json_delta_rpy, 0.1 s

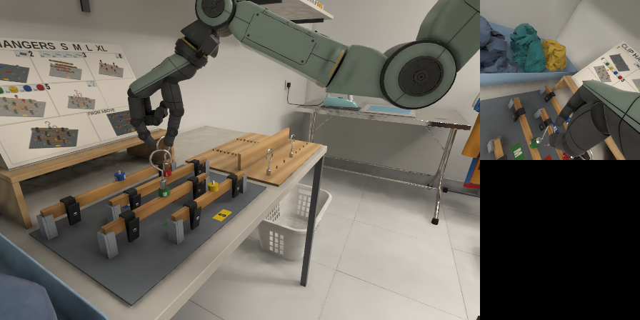R 658 293 195, 1 -1 -100, 77 64 0, 6, tips 20 38 149, 21 74 150, 8 52 89, -13 48 80. Base. Camera 219 607 346, 56 -75 -36, -80 -60 2

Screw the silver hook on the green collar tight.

{"arm": {"position": {"x": -0.1, "y": 0.7, "z": 0.1}, "rotation": {"roll": 0.1, "pitch": 0.1, "yaw": 7.8}}}
